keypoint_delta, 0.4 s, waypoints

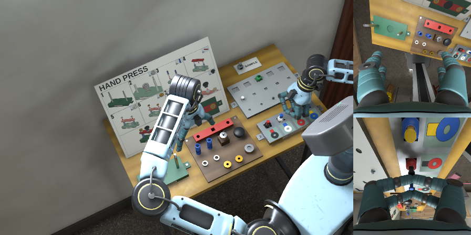R 248 1424 894, -33 93 -15, 43 1 -90, 0, tips 19 -5 106, 19 7 106, -19 7 109, -19 -6 109. L -83 1213 714, 0 100 0, 77 0 64, 112, tips 19 66 131, 19 -66 131, -19 -66 131, -19 66 131. Base. Camera 1458, -9 84 53, 99 11 0

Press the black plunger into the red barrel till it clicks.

R500507502500499498500499498t500503500i500493497m500492495r500508494 L499501502500500500500500500 B500500500
